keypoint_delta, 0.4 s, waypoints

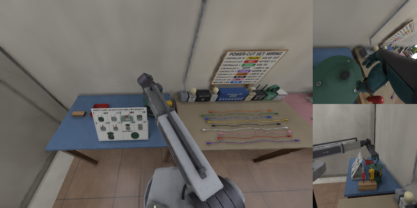R 0 618 633, 1 100 -1, 77 0 63, 49, tips 15 15 122, 24 79 123, 7 79 122, -9 31 78, -18 32 70. Base. Camera 893, 0 77 64, 100 0 0

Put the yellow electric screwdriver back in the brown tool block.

R468500514502500493494500515t500498500i500502500m500502500r499500500l500500500 B500500500
